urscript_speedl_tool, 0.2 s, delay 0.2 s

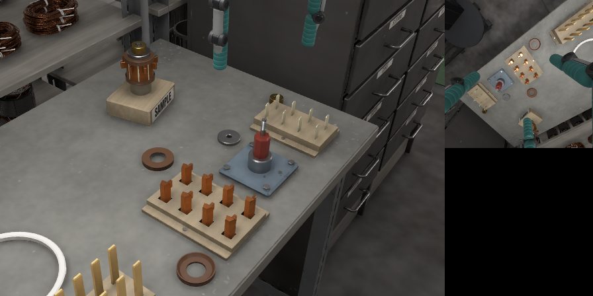R 47 333 628, 0 100 0, -50 0 -87, 128. Camera 689, 3 62 78, 100 -4 0

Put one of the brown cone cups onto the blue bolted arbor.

speedl(in_tool([-0.006, 0.036, 0.020, 0.00, 0.00, 0.13]), a=5)
rq_move(80)
